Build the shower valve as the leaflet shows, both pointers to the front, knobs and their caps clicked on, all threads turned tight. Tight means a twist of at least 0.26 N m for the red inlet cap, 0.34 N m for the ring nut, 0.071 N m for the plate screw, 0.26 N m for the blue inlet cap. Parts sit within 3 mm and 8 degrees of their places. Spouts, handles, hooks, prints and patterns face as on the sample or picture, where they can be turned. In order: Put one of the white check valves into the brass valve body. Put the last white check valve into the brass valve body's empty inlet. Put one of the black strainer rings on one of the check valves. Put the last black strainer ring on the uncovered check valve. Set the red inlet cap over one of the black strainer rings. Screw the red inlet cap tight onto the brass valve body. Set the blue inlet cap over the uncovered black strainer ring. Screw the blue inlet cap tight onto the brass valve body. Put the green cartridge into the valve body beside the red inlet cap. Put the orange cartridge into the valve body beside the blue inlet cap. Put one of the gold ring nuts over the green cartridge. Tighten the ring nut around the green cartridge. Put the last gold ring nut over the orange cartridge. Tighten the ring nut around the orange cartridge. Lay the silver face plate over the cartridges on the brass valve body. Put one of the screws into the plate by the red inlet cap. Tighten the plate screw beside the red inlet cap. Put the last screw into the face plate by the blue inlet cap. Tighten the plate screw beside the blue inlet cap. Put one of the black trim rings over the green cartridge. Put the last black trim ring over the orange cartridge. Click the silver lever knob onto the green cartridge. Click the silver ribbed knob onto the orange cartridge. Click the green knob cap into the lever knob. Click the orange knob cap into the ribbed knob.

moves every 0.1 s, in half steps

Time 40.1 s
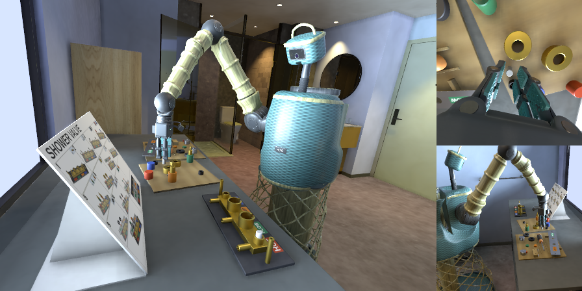C514 R443573484500600500487500401027e485427554

R502516499
R502510499
hold
hold
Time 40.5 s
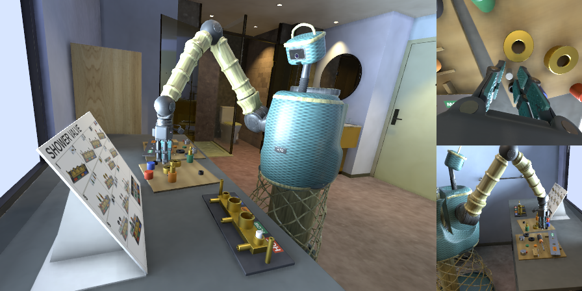C514 R443576484500600500487500401027e484428552

R500498500498500501473
hold
hold
hold
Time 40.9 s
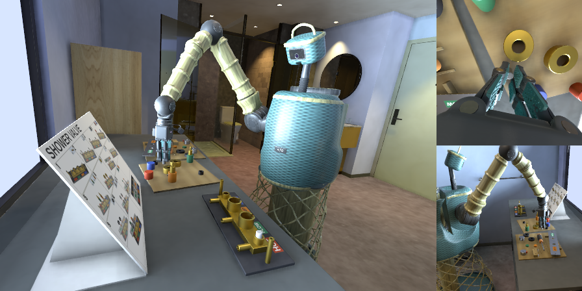C514 R443576484500600499487499401012e484428553

hold
hold
R504484498
R506464495
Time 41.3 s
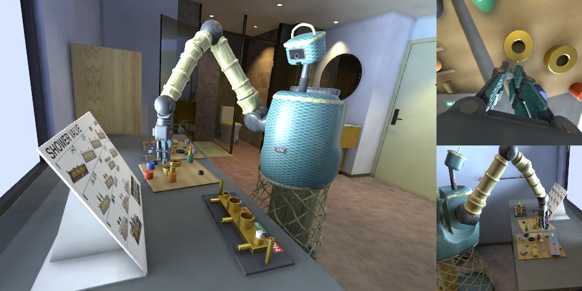C514 R443574484500600499487499401012e485427554

R518448482
R530440465502498499500e532478507
R548444443503494501500e536480487
R566452426500494500500
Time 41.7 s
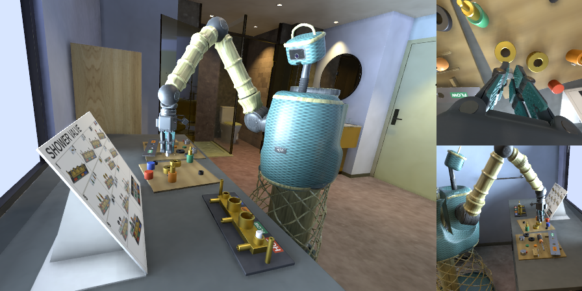C514 R448564478500600500489500401012e492423554

R578468413500494500500
R582480407500494500500e533490440
R584488406499494498500
R583488409499494498500
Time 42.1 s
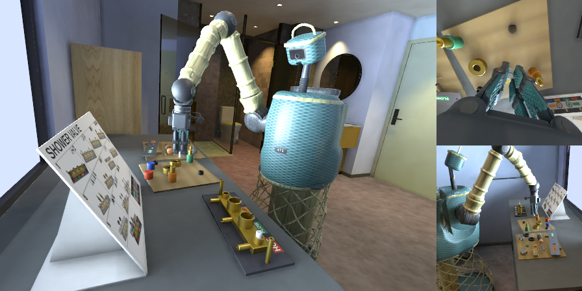C514 R465557459499600500493500400012e501420540

R584488408499494498500e534498437
R585488405497494499500e530502439
R582488407497494499500e533504440
R582488407499494498500e536506436
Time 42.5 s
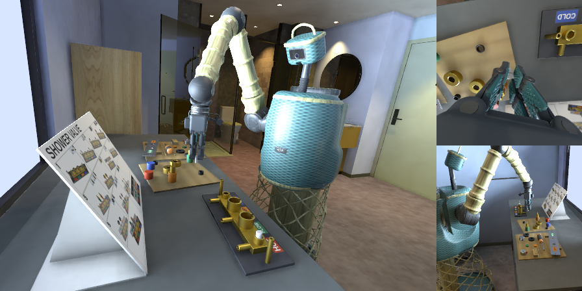C514 R486554436499600500499500400012e510420526

R584490406499494498500e537510433
R584496406500494500500e537514433
R577512416500494500500
R566528426497494499500
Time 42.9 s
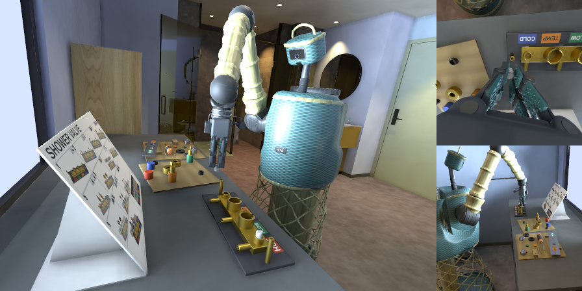C514 R502552418499600501503501400012e519423510

R545542447497494499500
R527550469497494499500
R511544486497494499500
R503530496
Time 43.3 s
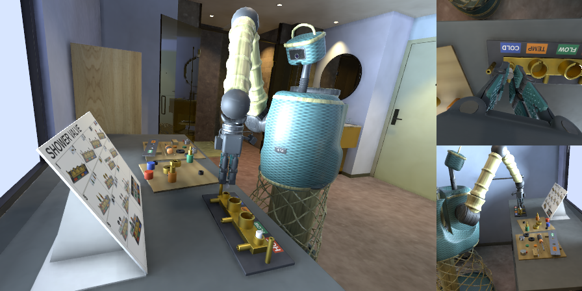C514 R511563408500600500508500400012e521428500

R503514501500498500500
hold
hold
hold
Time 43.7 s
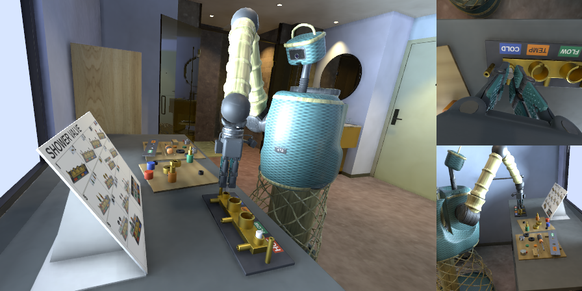C514 R512565408500600500509500400012e521429499

R499504498
R499510498
R500518500e488508493
R501520502e488508493
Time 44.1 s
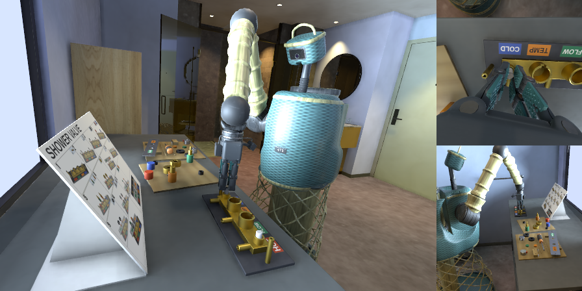C514 R512567408500600500509500400012e520430497

R500520500499500498500e494508492
R502520499e497508490
R500518500e499508489
R500518500e498506492
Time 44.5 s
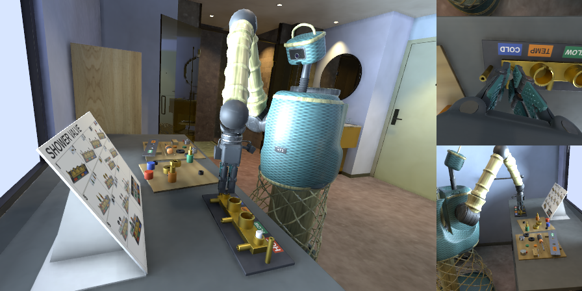C514 R512569408500600499509499400009e519431496

Re499506494
hold
hold
hold
R500514500
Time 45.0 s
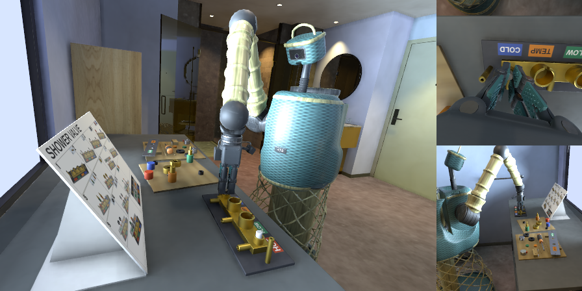C514 R512570408500600499509499400009e519431496

R500520500
R500524500
R500530500
R500534500
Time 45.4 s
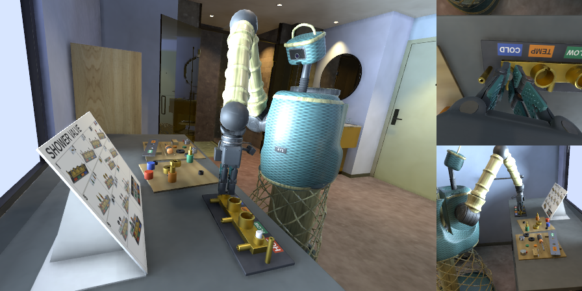C514 R512571408500600499509499400009e519432495

R500536500
R498536501
hold
hold
R498522501
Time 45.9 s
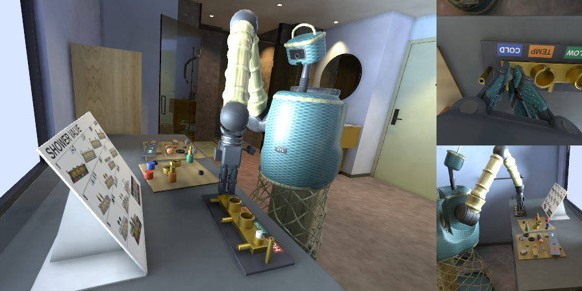C514 R512571408500600499509499400009e519432495

R498510501
R498502501
R498496501
hold
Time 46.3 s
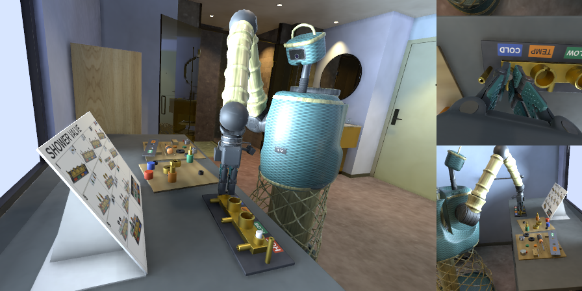C514 R512571408501600499509499400009e519431496

R500496500
hold
hold
R500498500500500500516
hold
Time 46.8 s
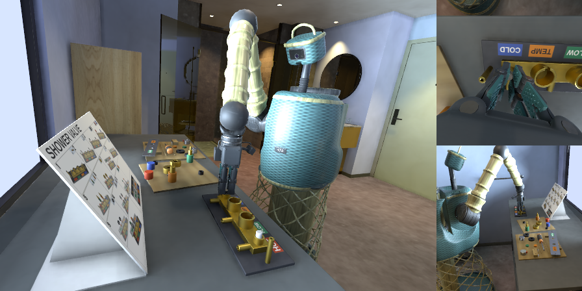C514 R512570408500600499509499400014e520431496

hold
hold
hold
hold
R502484495e496496506
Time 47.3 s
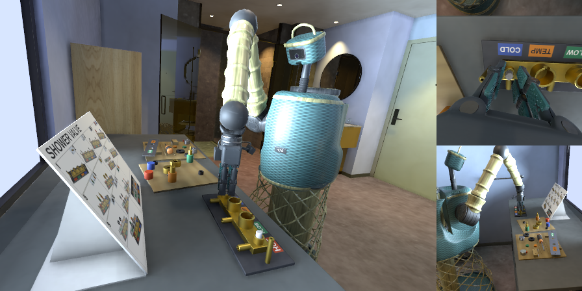C514 R512570408500600500509499400025e519431496

R505468487e500494509
R511462468e508498498
R522464445500496500500e514508482
R531474416500494500500e516522459
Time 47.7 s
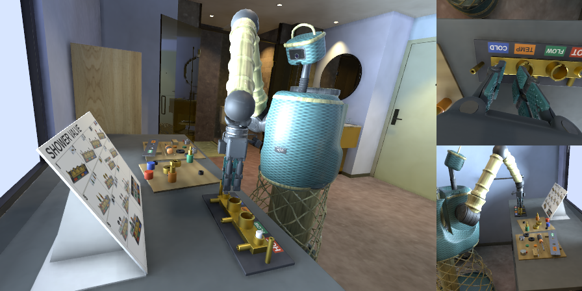C514 R515562398500600499511499401025e521431495

R535484398500492500500e518536440
R539492388500492500500e520548430
R539498388498492501500
R538504395498492501500
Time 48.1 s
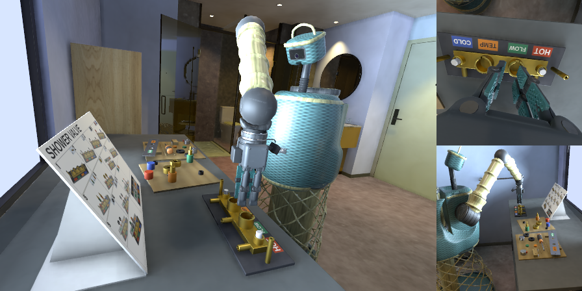C514 R523560374500600500517500401025e525441480

R535508403498492501500
R528516420497492499500
R520522441497492499500e501548457
R512522465498492501500e491536473
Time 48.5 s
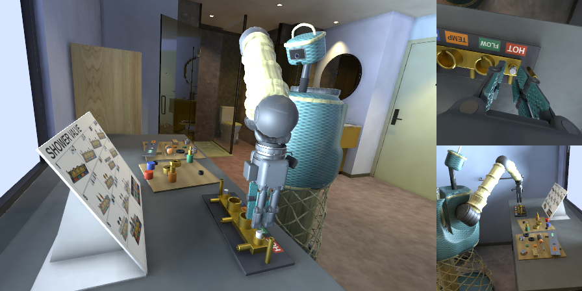C514 R529563359500600500523500403025e529453468

R506520484e487524486
R502512495
R500504500499498498500
hold
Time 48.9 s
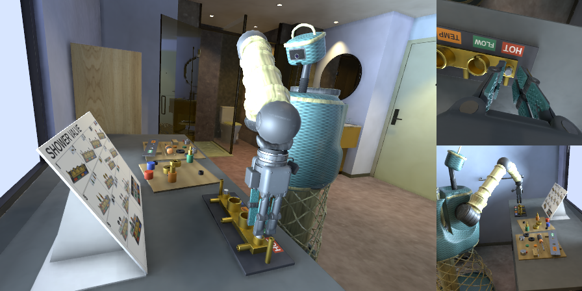C514 R529566357501600499525499403025e527457466

hold
R500508500
R500516500
R500520500
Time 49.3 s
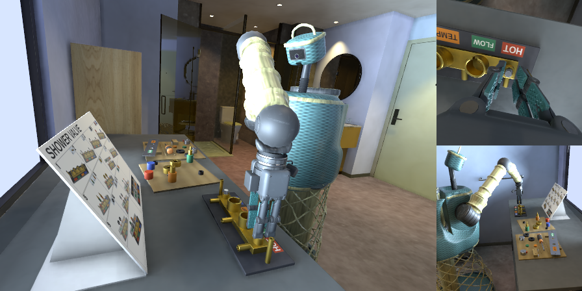C514 R529568357501600499525499403025e527457465

R500520500
R500514500
R498508501
hold
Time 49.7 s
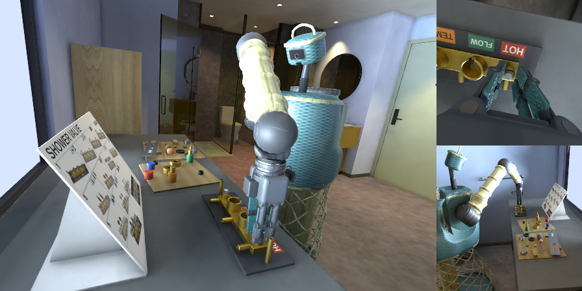C514 R529571357501600499525499403025e527459464

hold
R503500501500502500475
hold
R500500500
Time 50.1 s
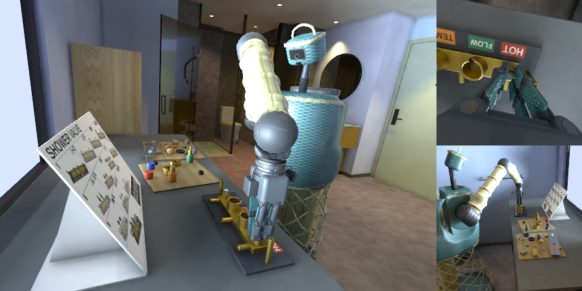C514 R529571357501600499524499403010e527458464

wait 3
R500498500
R500496500
hold
hold
R500496500
hold
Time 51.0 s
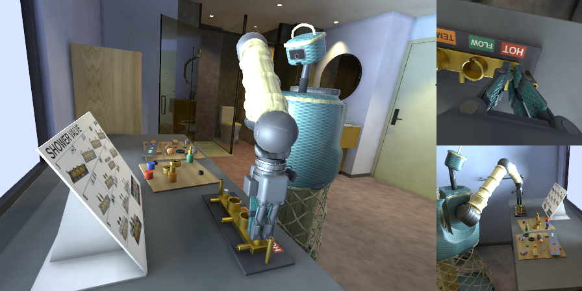C514 R529570357501600499524499403009e527458465

R500496500501500502500
hold
hold
R500504500
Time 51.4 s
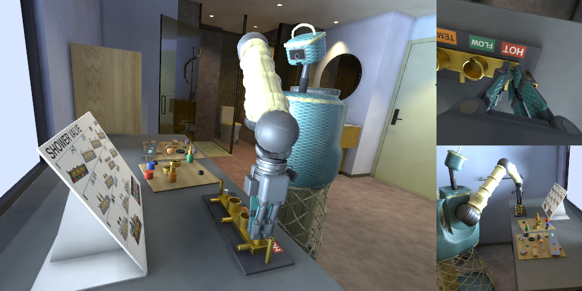C514 R529570357500600500524500403009e528458464

R500512500
R500518500
R500520500499498498500
R500518500
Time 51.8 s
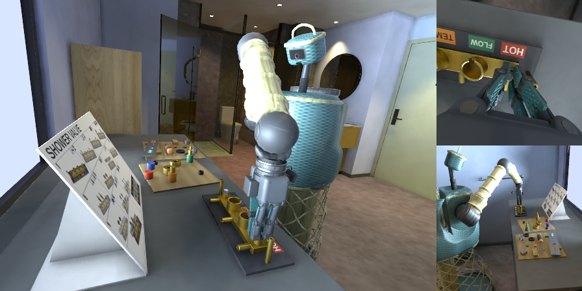C514 R529571357500600499524499403009e527459464

R500518500500500500500
hold
hold
R500510500
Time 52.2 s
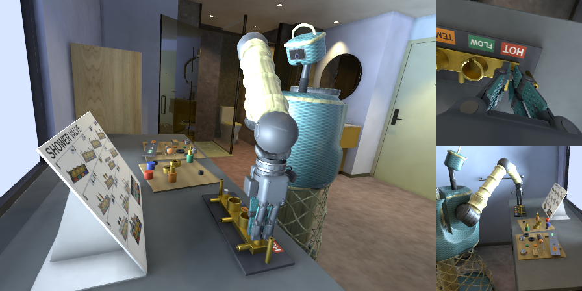C514 R529571357500600499524499403009e527459464

R500504500500500500516
R500502500
hold
hold
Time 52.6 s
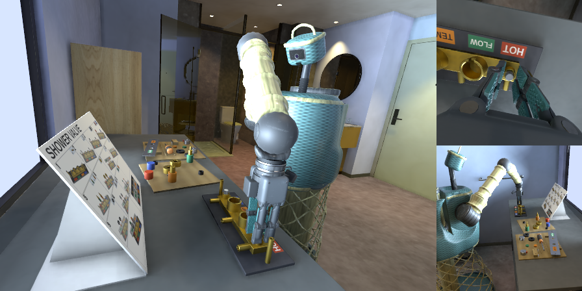C514 R529571357500600499524499403025e527458464

hold
hold
R497484504
R492468511
R478456528
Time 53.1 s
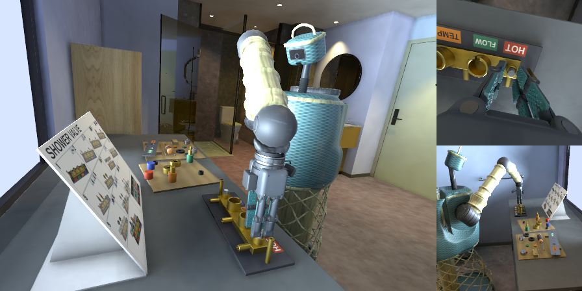C514 R528567359500600499524499403025e527456466

R463458547e468458544
R445464569
R431474587502498499500
R426480596
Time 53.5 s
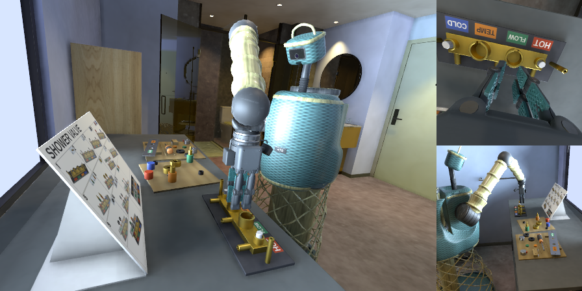C514 R515560375500600499525499403025e519445479

R427486597e448458576
R425490598e446462577
R423492597e451466577
R425490597e455470577
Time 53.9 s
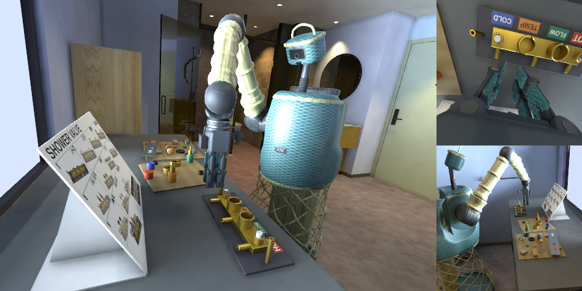C514 R498558397500600499525498403025e508436496

R425490598e456474579
R425488597
R425490597500498500500
R426490596e460484584
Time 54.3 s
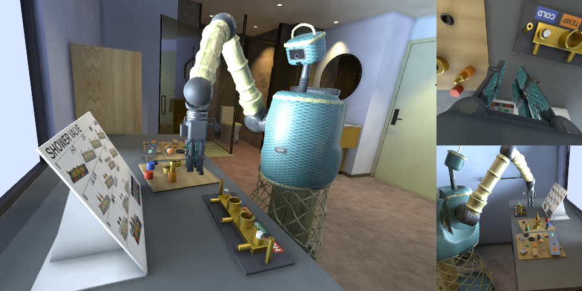C514 R484556416501600498526498403025e498430515

R425490597e460488584
R425490597503500501500e465490584
R425490597e466492585
R425490597503498501500
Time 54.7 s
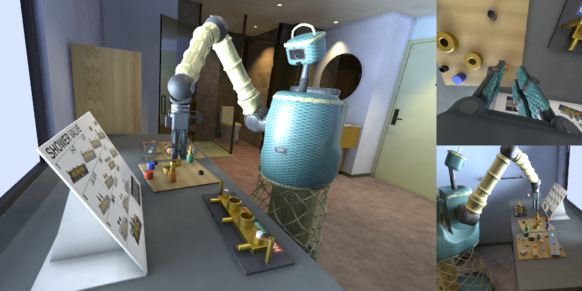C514 R467554437501600498526498403025e490428534

R425490597
R424488595e474502588
R425490597e473506591
R425500597e474510584
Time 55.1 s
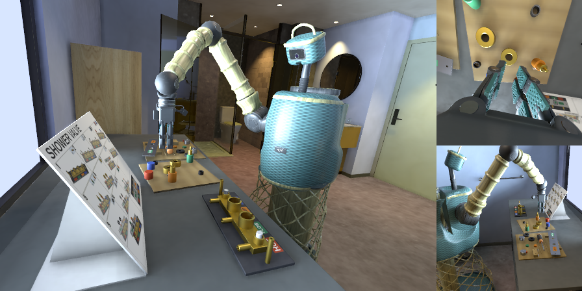C514 R450552459501600499527499404025e483429554

R425510592500500500508
R435532581
R449554565503498501500
R468562540e474524506
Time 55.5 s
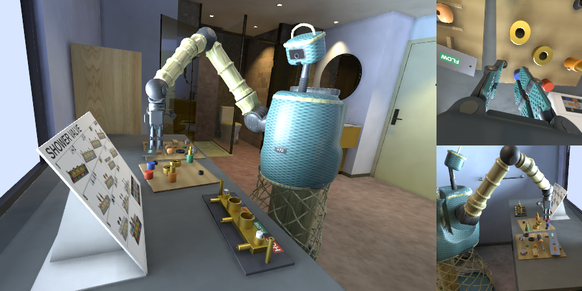C514 R435561478501600499528499404033e477433567

R485560519e476522492
R493544508
R497528504
R502514499
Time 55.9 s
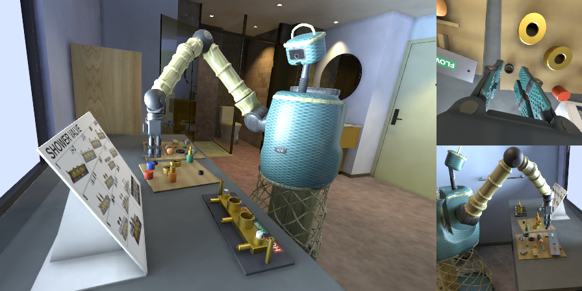C514 R434570480501600500528499404033e473437565

hold
hold
R500498500
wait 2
R500506500
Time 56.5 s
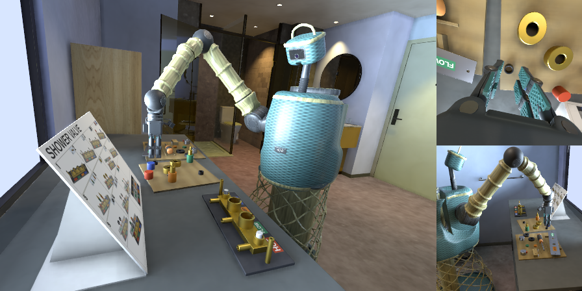C514 R434570480501600500528499404033e473437565

R499514503499500503500
R499524503
R500530500
R500530500
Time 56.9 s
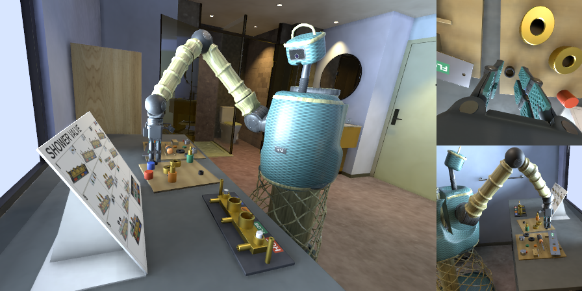C514 R433575480500600499528499404033e472438562

R500522500
R503512501
R503506501
R502502499
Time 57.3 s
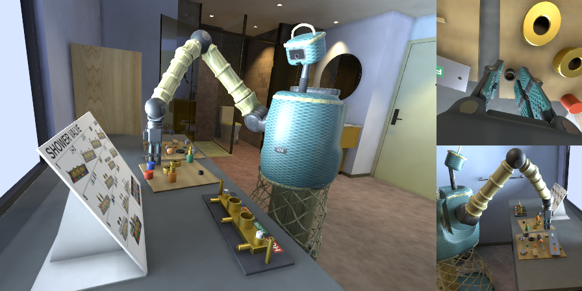C514 R433579480499600499528499404033e471439561

hold
R502500499500500500483
hold
hold
